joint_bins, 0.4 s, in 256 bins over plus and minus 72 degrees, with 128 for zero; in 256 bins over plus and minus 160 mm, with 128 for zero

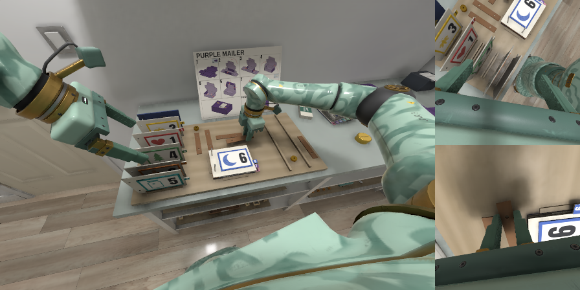R joints 83 54 -86 100 -131 99 110, 495 -293 53, 0 1 -100, -100 9 0, 21. L joints 121 44 -96 121 130 -73 16, 416 68 267, 8 -46 -88, -99 -17 0, 110. Torso joints 296. Base. Head -21 51. Camera 154 -28 505, 58 -22 -78, -36 -93 0

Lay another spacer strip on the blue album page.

143 117 123 134 136 139 85 0 128 128 128 128 128 128 128 255 128 128 128 128 128 128
